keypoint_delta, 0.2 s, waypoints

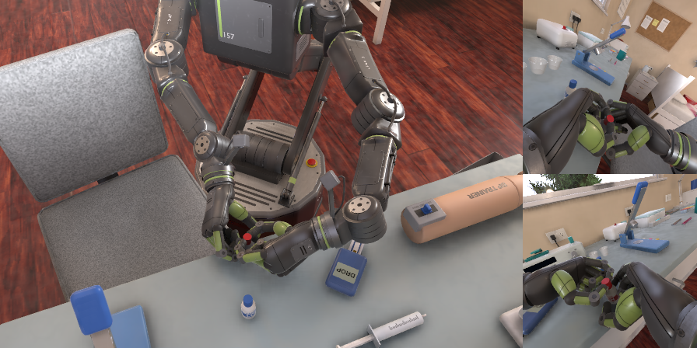R -24 705 413, 65 54 -54, -54 -17 -82, 19, tips 17 23 106, 17 70 107, 6 44 74, -10 41 66, -22 40 59. L -38 676 423, -77 44 46, 52 3 85, 3, tips 17 -33 106, 19 -58 108, 6 -45 63, -10 -43 56, -22 -42 51. Camera 720, 0 76 65, 100 1 0

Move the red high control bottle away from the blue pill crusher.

R501501500497498496502500504t500501500i500499500m500500500r500500500l500500499 L499500500498501495503501503t500496498i500507496m500500500r500500500l501501500
